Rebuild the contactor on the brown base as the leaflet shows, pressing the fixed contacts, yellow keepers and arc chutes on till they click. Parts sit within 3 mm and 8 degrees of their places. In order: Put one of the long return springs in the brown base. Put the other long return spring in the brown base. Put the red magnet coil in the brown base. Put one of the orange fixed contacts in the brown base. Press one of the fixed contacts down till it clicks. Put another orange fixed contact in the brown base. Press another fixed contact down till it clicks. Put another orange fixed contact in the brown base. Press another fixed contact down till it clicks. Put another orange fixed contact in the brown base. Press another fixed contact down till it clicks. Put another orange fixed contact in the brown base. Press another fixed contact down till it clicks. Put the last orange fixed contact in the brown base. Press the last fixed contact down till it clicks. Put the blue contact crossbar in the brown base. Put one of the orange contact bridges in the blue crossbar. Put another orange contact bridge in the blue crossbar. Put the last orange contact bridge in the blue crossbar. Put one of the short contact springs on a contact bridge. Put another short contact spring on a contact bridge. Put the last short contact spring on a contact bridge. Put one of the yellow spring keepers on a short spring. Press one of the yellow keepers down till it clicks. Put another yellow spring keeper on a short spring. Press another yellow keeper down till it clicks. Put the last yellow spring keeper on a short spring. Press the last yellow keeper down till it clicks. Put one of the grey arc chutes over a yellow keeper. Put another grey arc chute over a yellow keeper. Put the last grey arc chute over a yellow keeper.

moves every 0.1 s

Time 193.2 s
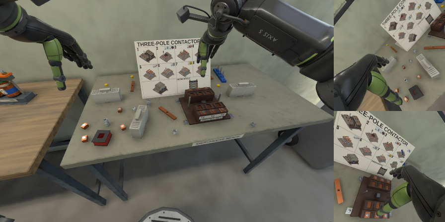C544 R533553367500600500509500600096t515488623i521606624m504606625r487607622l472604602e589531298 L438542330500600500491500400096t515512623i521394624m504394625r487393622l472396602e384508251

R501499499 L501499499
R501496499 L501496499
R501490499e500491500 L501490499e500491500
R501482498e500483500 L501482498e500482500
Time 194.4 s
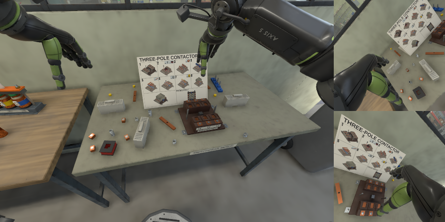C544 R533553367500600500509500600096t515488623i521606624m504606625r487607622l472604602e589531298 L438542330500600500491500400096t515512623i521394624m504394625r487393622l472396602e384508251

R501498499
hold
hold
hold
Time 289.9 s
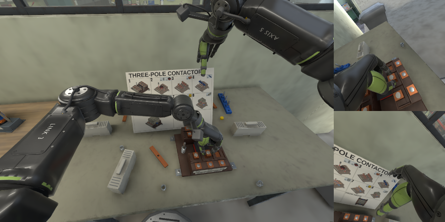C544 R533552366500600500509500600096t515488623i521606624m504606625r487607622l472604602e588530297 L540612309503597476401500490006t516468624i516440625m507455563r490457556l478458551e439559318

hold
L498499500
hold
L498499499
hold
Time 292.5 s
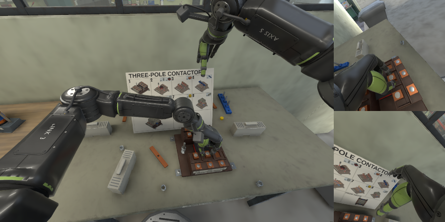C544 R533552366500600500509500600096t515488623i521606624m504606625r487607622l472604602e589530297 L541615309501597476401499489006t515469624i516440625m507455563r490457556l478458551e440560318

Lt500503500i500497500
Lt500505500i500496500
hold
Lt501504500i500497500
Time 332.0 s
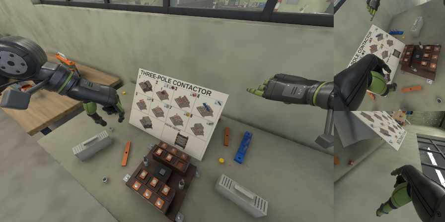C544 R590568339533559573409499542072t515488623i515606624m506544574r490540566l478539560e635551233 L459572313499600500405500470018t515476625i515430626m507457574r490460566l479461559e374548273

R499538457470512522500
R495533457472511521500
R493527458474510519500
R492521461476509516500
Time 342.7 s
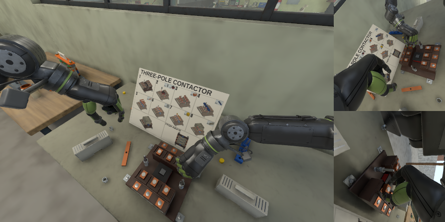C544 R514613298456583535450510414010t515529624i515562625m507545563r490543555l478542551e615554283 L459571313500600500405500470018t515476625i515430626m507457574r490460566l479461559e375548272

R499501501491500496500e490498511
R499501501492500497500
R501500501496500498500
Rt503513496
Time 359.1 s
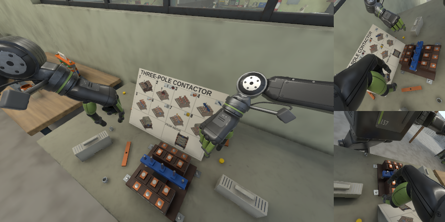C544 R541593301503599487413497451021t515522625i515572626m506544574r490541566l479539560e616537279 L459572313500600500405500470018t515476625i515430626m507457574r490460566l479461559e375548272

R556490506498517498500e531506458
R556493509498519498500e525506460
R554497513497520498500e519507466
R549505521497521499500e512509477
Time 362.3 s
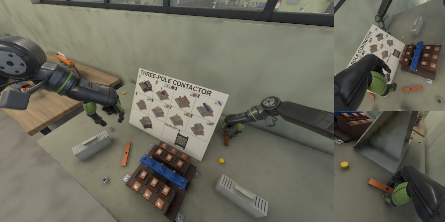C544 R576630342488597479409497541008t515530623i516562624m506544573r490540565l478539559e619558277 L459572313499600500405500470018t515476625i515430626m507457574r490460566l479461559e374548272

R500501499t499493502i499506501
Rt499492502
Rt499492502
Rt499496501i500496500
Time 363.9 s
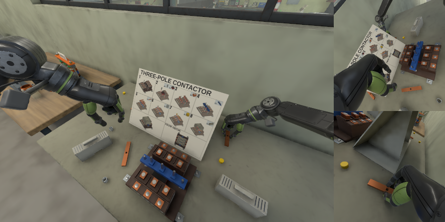C544 R576630342488597479409498541006t516530623i516558625m506544570r490540562l479539556e619558277 L459572313499600500405500470018t515476625i515430626m507457574r490460566l479461559e374548272

Rm500500497r500500497l500500498
hold
R499500497m500500497r500500497l500500498
R496491491
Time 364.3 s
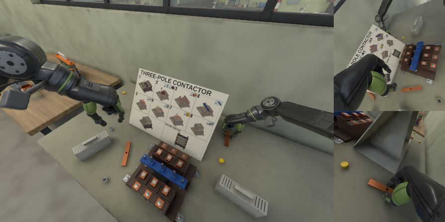C544 R576630341488597479409498541006t515530623i516558625m506544567r491540559l479539553e619558277 L459572313499600500405500470018t515476625i515430626m507457574r490460566l479461559e374548272

R491482482500501500500m500500497r500501498l500501498
R483475469500502500500t501513497i502487495m500500497
R477472456500502500500t501511497i502488496r499501499l500501499e518482468
R474472451500502500500t501513496i502487495m500501498r499501499l500501499e517484466
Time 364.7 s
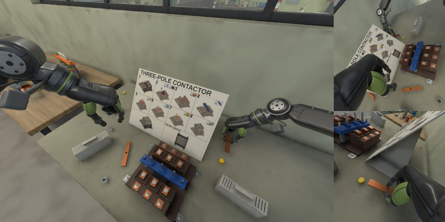C544 R568620326488597479410498543006t515530624i516558625m507544563r490541557l479541552e626552266 L459572313499600500405500470018t515476625i515430626m507457574r490460566l479461559e374548272

R473474452500502501500t502515496i503485495l500501499e513489469
R470475455500502501500r500502499
R466476457500502500500
R461478461499502500500i502485494
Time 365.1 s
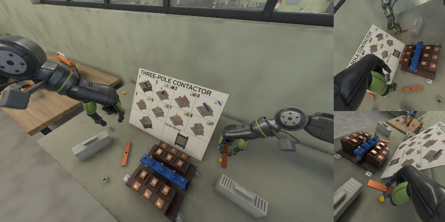C544 R554609307487597480411498546006t515530624i517558626m507545563r490543556l478541551e631548253 L459572313499600500405500470018t515476625i515430626m507457574r490460566l479461559e374548272

R456479465499502500500
R451481471500502500500e492483517
R447483477500502501500e485475530
R444485482499503501500e476472542
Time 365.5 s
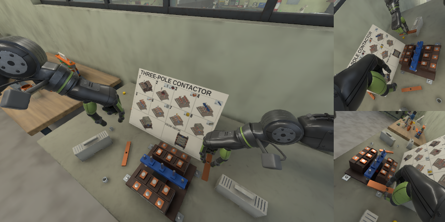C544 R532602295487597481413498549006t515530624i517558625m507545562r490543556l478541551e628540260 L459572313499600500405500470018t515476625i515430626m507457574r490460566l479461559e374548273

R443487485499503500500e466471549
R446488487e460472547
R452491488500502501500t503515495i501486494
R467498492
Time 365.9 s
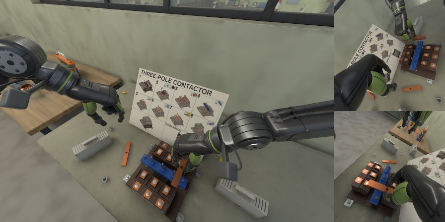C544 R510598290487597481414498551006t516530624i516558625m507545562r490543556l478541551e612528280 L459572313500600500405500470018t515476625i515430626m507457574r490460566l479461559e375548272

R482505495500502501500
R494505498
hold
hold
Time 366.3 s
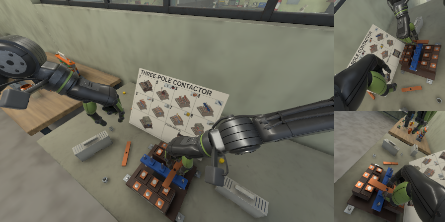C544 R506600289486597481415498552006t517531624i516558625m507545562r490543556l478541551e607529285 L459572313499600500405500470018t515476625i515430626m507457574r490460566l479461559e375548272

hold
hold
hold
R502499499
hold
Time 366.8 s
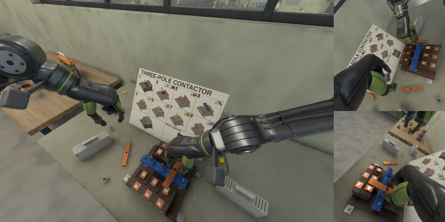C544 R507600289486597481415498552006t517531624i516558625m507545562r490543556l478541551e607529285 L459572313500600500405500470018t515476625i515430626m507457574r490460566l479461559e375548272

hold
hold
R500499499501499498500
R498500500503499496500
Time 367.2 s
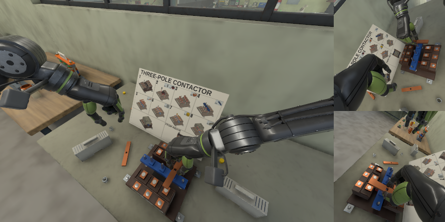C544 R507600289488598482414499552006t517531624i516558625m507545562r490543556l478541551e607529285 L459572313500600500405500470018t515476625i515430626m507457574r490460566l479461559e375548272

R498501500
R500501499
R501502499
R501503499
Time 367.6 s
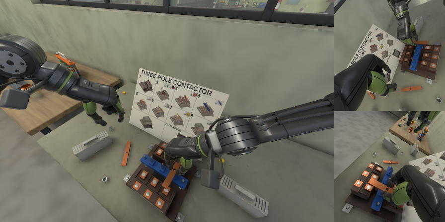C544 R506601290489598483414500552006t517531624i516558625m507545562r490543556l478541551e605529287 L459572313500600500405500470018t515476625i515430626m507457574r490460566l479461559e375548272

R501503499
R501503499
hold
R501500499
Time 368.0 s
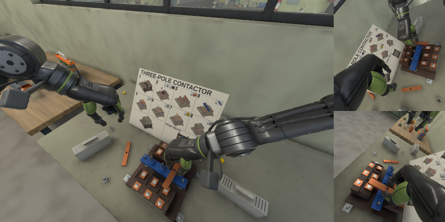C544 R506603290489598483414500551006t517530624i516558625m507545562r490543556l478541551e605530288 L459572313500600500405500470018t515476625i515430626m507457574r490460566l479461559e375548272

hold
Rt500515496
R501501499
R501511499
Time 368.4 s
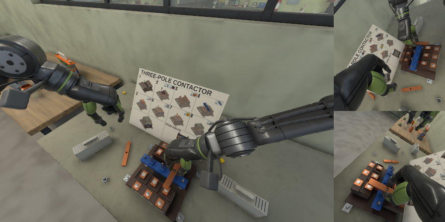C544 R506604290489598483414499551006t516530624i516558625m507545562r490543556l478541551e605531288 L459572313500600500405500470018t515476625i515430626m507457574r490460566l479461559e375548272

R501521499
R501519499
R501511499
R501504499
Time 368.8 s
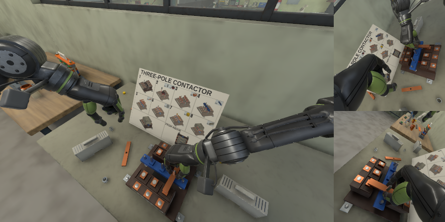C544 R506611289489598483414499551006t516530624i516558625m507545562r490543556l478541551e605538290 L459572313500600500405500470018t515476625i515430626m507457574r490460566l479461559e375548272

R501501499
hold
hold
R501499499
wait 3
R501499499
hold
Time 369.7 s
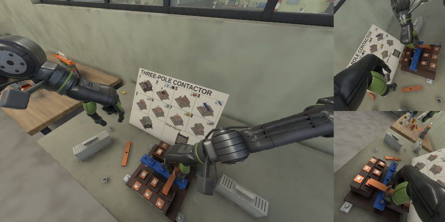C544 R506611289489598483414499551006t516530624i516558625m507545562r490543556l478541551e605538290 L459572313500600500405500470018t515476625i515430626m507457574r490460566l479461559e375548272

hold
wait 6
R501500499t500509498i501492498 L500510501497505499500
R501501499t500501500i500499500 L498522504492510498500
Rt500498500i500502500 L496533508488514497500
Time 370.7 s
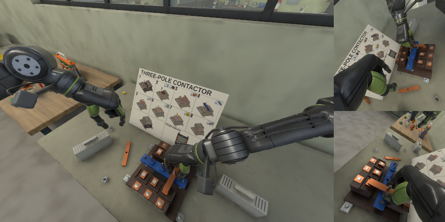C544 R506611290489598483414499551008t516529624i516559625m507545562r490543556l478541551e605538291 L458578314501600492402500480018t515476625i515430626m507457574r490460566l479461559e375550274

R501498500t500496500i500503500 L495539511487516496500
R501487499t500493500i500509500m500500502r500499502l500499501 L493540512489514497500
R503475500i499509500m500499505r500497503l500499503 L493538512492510499500
R515469505502499499500t499499500i499506500m500497506r500498506 L496542506496505500500
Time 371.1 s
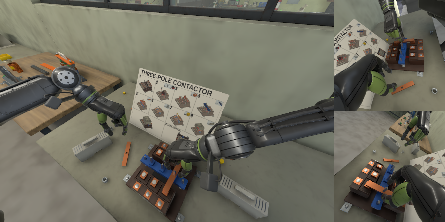C544 R508604290490598483414500551018t516523624i515568625m507544566r490541559l478540553e606533288 L455596319502597476400502498018t515476625i515430626m507457574r490460566l479461559e378557279

R529467512505499497500m500500505r500499504l501499505 L499546501e501510501
R538468516506500496500m500501504r500500503 L501546498501500500500
R543471518506500496500m500501504r500500502l500500503 L501541499
R543472520506500496500m500500502r500500502l500500502 L501532500
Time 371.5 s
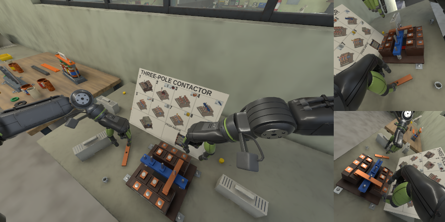C544 R525591299495600493414499551017t515525624i515569625m507544572r490540563l478540557e618526271 L455616319502597476400502499018t515476625i515430626m507457574r490460566l479461559e379562280

R540471519506500496500m500500502r500500502l500500502 L501520500
R532475514505500496500r500500502 L501509499
R523481509504500497500m499500502r500500502e508501482
R512490505
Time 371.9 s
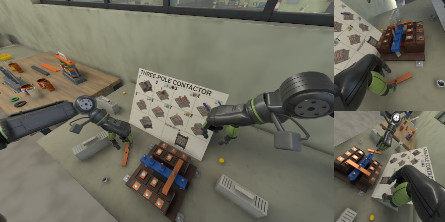C544 R537581305499600500414499551017t515525624i515569625m506544573r490540566l478540559e625528258 L455620319502597476400502499018t515476625i515430626m507457574r490460566l479461559e379564280

hold
R500499500500500499500m500500501l501499501
hold
hold
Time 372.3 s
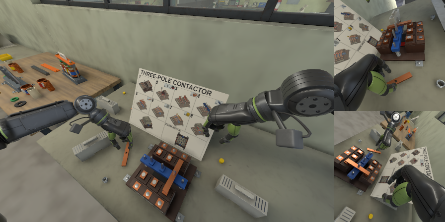C544 R537581305500600500414500551017t515525624i515569625m506544574r490540566l479539560e625528258 L455620319502597476400502499018t515476625i515430626m507457574r490460566l479461559e379564280

L500498499
hold
L499498500
hold
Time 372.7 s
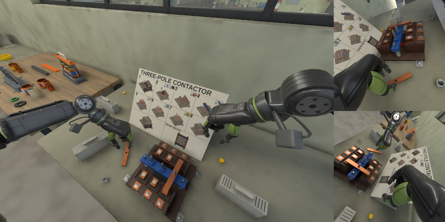C544 R537581305500600500414500551017t515525624i515569625m506544574r490540566l479539560e625528258 L455620319502597476400502499018t515476625i515430626m507457574r490460566l479461559e379564280

hold
hold
L501509498t500496499i500504499
L502518497t500492498i501508498m500500498r500500498l500500499
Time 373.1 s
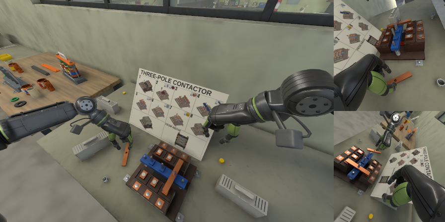C544 R537581305500600500414500551017t515525624i515569625m506544574r490540566l479539560e625528258 L455623319502597476400502499015t515474624i515432625m507457574r490460566l479461559e379564280

L502521498t500497500i500503500m499500500r500500499l501500500
L501519499t500495499i500504499m500500499r500500499l500500499
L500514498t500504501i500497501m500500502r500500501l500500501
L500509498i500497501
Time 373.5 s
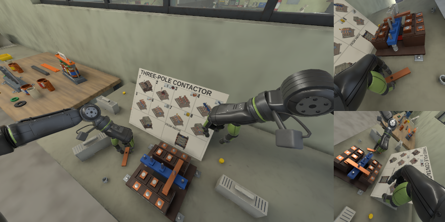C544 R537581305500600500414500551017t515525624i515569625m506544574r490540566l479539560e625528258 L455631318502597476400502499012t515472624i516434625m506457574r490460565l479461559e380567280

L500504499
L500502499
hold
hold
L499501499t499496500i500506500
